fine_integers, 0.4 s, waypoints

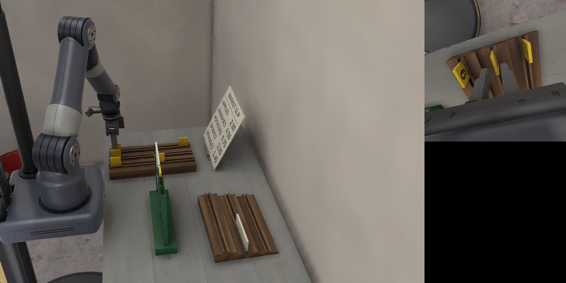R 209 372 96, 0 0 -100, 0 100 0, 22. Base. Camera 295 -1202 1135, 16 82 -55, 98 -18 2
20942,37164,9618,-30,31390,16,2172,0,0,0

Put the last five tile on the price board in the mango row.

20961,37078,5794,-36,31395,8,2172,3,6,-2
